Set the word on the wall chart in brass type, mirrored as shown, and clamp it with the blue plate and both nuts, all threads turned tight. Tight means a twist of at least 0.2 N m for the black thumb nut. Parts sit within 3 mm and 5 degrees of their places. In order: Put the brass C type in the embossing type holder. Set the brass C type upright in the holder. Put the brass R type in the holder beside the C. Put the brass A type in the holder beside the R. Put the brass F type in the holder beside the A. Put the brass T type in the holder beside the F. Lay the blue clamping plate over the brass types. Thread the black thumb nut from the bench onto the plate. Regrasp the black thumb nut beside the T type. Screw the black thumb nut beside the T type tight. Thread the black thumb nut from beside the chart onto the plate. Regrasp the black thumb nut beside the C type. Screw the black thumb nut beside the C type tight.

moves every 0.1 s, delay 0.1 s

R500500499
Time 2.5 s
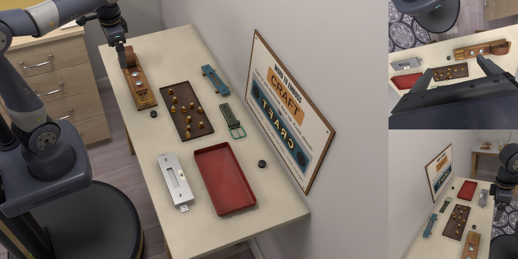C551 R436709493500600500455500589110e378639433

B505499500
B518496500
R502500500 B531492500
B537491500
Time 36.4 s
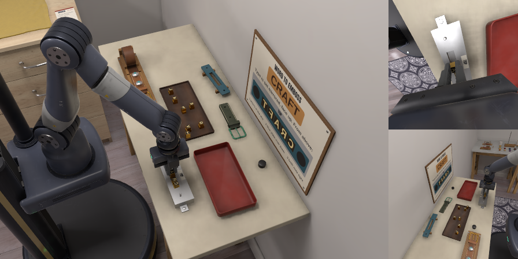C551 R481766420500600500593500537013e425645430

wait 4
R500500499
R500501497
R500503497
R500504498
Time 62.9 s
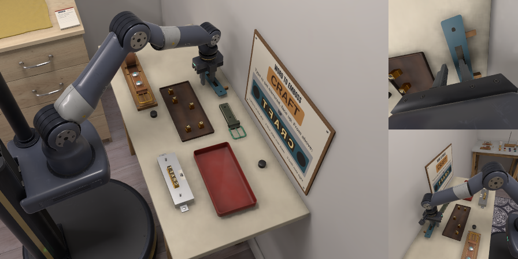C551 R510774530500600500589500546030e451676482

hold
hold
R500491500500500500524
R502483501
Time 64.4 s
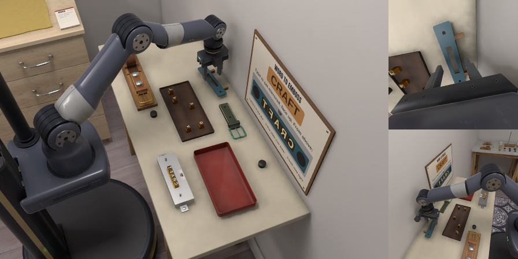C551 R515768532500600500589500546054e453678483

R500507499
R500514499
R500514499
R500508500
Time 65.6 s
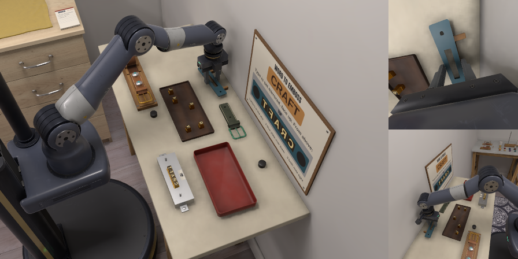C551 R515774532500600500589500546037e454681484

hold
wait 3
R499488499
R498477495
R494472481
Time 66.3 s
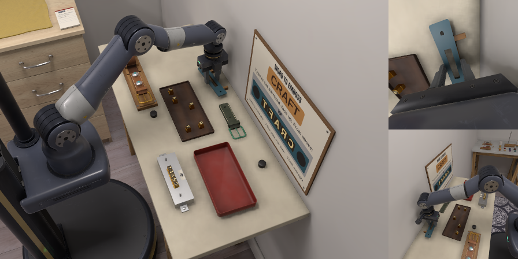C551 R515771532500600500589500546037e453679483

R489476464
R486482453500501500500
R484490448
R484494446500501500500
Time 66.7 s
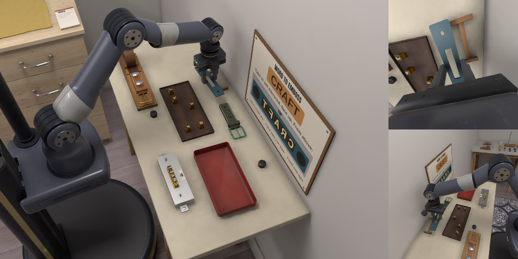C551 R511763519500600500589500546037e448668474

R484494446500502500500
R484494446
R484494446499501500500
R484494446499502500500
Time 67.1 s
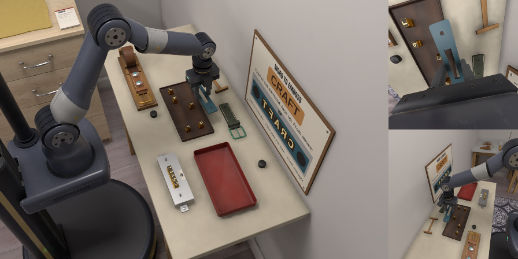C551 R504761493500600501590499544037e439654459

R484495447
R484497447500502501500
R484498447
R484499446499502500500
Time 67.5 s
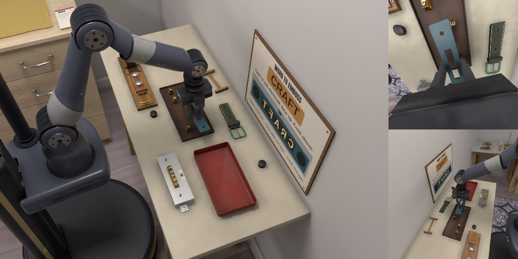C551 R497759470500600501591500541037e432648448

R484499447
R484500447499501500500
R484500446500502500500
R484500447
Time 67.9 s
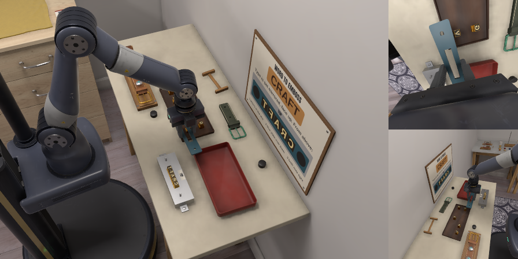C551 R491759450500600500592500540037e427645441

R484500448499501500500
R485502448
R486504451499501501500
R490509465
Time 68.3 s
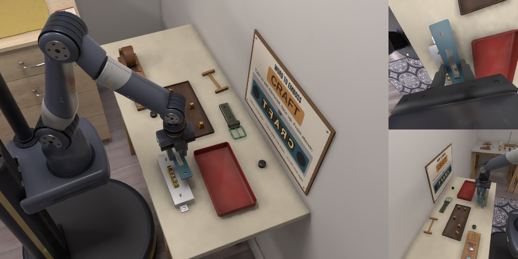C551 R484760425501600501593499538037e422644432

R494514479
R498513490
R500509497
hold
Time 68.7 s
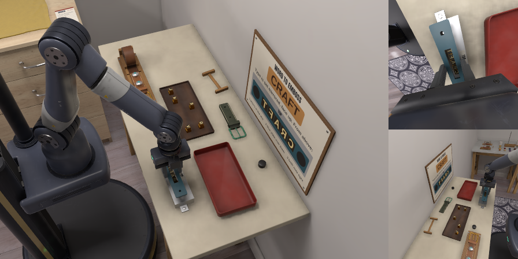C551 R481765417500600500593500537037e424645429

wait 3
R500500500
hold
R500500501
hold
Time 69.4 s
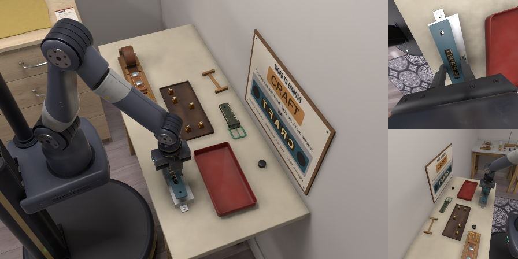C551 R482766417500600500593500537037e425645429

R499500500
hold
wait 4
R500500500
R500502500
